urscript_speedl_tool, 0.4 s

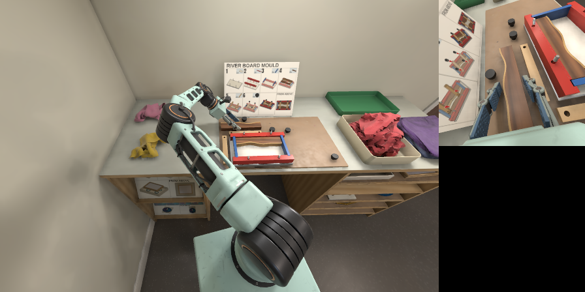R 95 629 683, 68 73 3, 5 -1 -100, 58. Base. Camera 669, 0 77 64, 100 0 0

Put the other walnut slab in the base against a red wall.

speedl(in_tool([0.001, 0.000, 0.000, 0.00, 0.00, 0.00]), a=5)
rq_move(187)
set_base([0.000, 0.000, 0.000])
